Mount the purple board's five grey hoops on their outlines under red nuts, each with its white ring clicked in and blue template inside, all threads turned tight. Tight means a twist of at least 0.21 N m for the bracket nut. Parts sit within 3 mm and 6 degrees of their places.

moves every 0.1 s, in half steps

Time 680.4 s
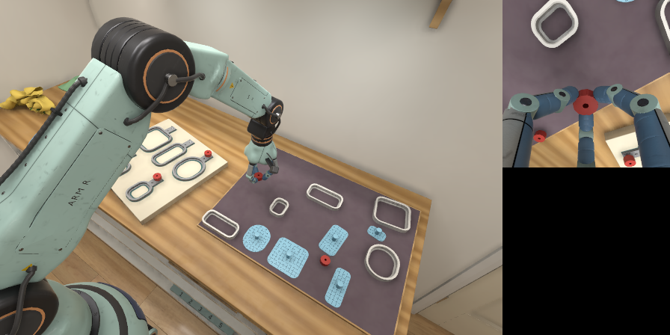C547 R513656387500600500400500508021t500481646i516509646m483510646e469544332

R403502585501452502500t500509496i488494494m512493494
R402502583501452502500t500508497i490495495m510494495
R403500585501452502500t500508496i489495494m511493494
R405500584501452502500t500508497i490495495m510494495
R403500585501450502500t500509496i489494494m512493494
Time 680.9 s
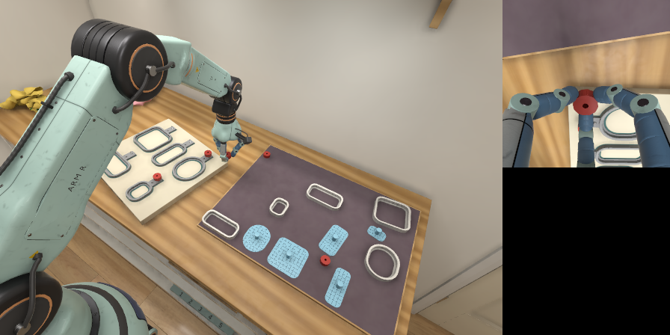C547 R486656411500600500408500462021t500481646i515509646m483509646e456549344

R403500585501450502500t500508497i491495496m511494495
R403500585501452502500t500509496i490495495m512494494
R403502585503452501500t500510495i488494494m513493493
R405508584503452501500t500511495i486493493m515492492
R407516580501454502500m515491492
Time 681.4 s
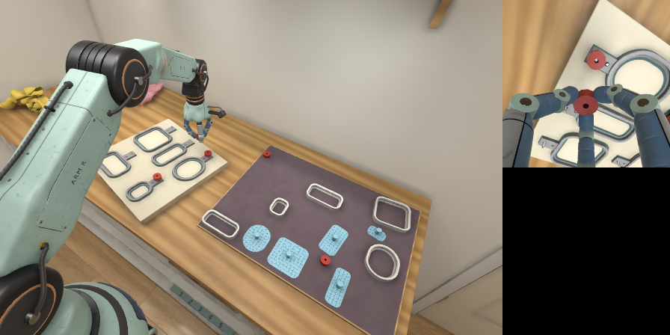C547 R460656434500600500435500424021t500482646i515509646m483510646e442562356

R424534563501464502500t500510496i487493494m514492493
R448550545503474501500t500511495i486492493m515491492
R475548524503486501500
R493534507
R500518500t500509496i488494494m513492493
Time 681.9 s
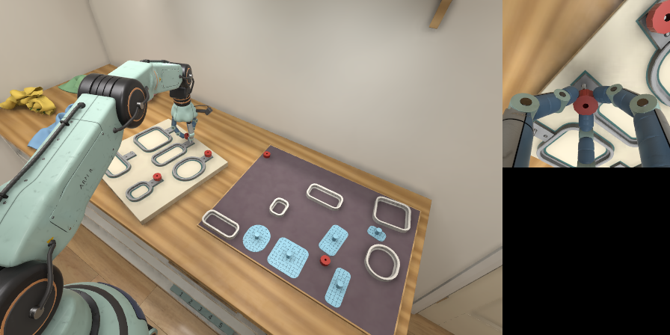C547 R447667445499600500453500412021t500482646i515509646m483510646e436579363

Rt500507497i490496496m510494495
hold
hold
R505498504i490495495
R507498507
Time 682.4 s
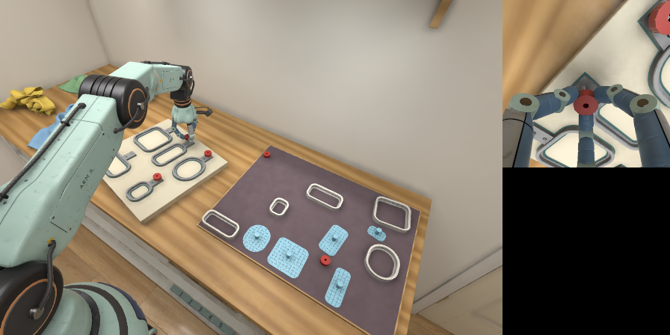C547 R448667445499600501452500412021t500482646i515509646m483510646e436580363

hold
R501502502
R500508500
R500514500
R500516500
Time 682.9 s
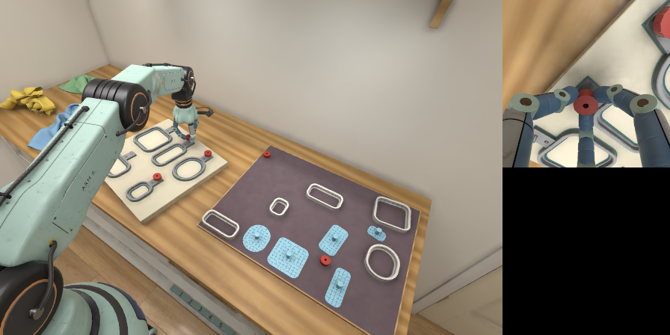C547 R448669446499600501452500412021t500482646i515509646m483510646e437582363

R500514500
hold
Rt500509496i489494494m512493494
Ri488493494m513492493
hold
R500500500500508500500t500510495i487493493m514492492
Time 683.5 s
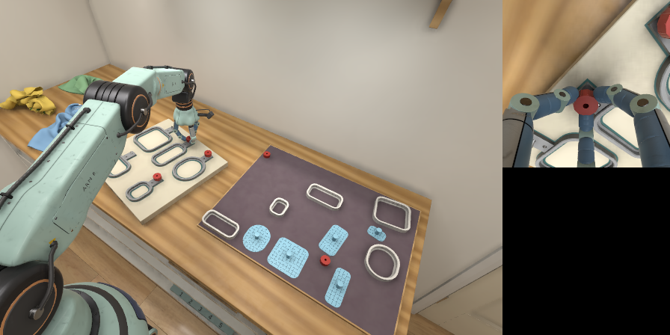C547 R448671446499600501452500413021t500482646i515509646m483510646e437583364

R500500500499548498500
R500502500499592498500
R499500498500612500500i486493493m514491493
R499500498500616500500t500511495i485493492m515490492
R498500501498616501500
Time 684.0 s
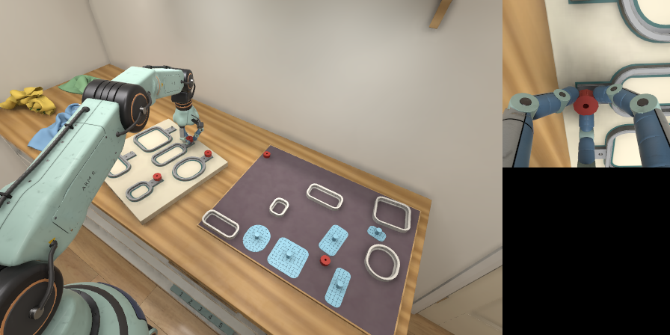C547 R448671446500600500401500484021t500482646i516508646m483510646e436582364

R498500501498616501500m515490492
R498500501500616500500
R498500501500614500500
R498500501500614500500
R498502501500616500500
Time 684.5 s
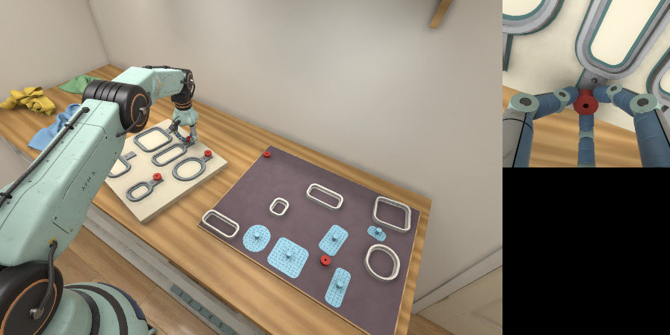C547 R448671446500600500440499580021t500482646i516508646m483510645e436583364

R498502501498616501500
R498500501498616501500
R498500501500614500500
R499502503500616500500i484494492
R501502502500614500500
